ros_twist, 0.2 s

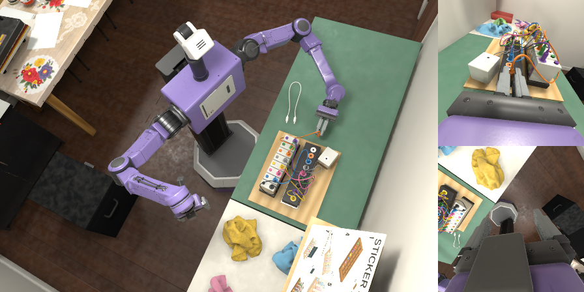R 441 -419 1208, 0 0 -100, -36 -93 0, 94. L 521 237 925, 33 -91 -24, -94 -34 0, 12. Base. Camera 836 -377 2490, -37 15 -92, 70 70 -17

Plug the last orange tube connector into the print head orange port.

right_twist: {linear: {x: 0.000, y: 0.000, z: 0.000}, angular: {x: 0.00, y: 0.00, z: 0.00}}
right_gripper: {position: 0.094}
left_twist: {linear: {x: 0.020, y: -0.054, z: 0.002}, angular: {x: 0.00, y: 0.00, z: 0.00}}
left_gripper: {position: 0.000}
cmd_vel: {linear: {x: 0.000, y: 0.000}, angular: {z: 0.00}}
